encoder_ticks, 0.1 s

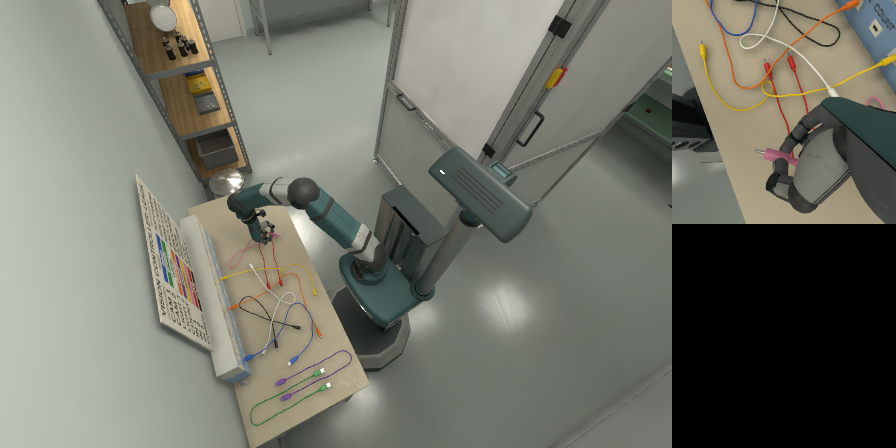R joints 55 40 90 69 -73, 290 -379 129, -72 2 -70, 64 42 -65, 2, tips 17 34 106, 18 56 108, 7 45 63. Torso joints 621. Base. Camera 437 343 1283, -30 -45 -84, -84 54 1
2676,2499,3074,2836,1218,2,17,34,106,18,56,108,7,45,63,621,0,0,2048

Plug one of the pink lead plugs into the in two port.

2682,2456,3108,2788,1300,0,18,42,102,20,48,104,7,45,63,621,0,0,2048
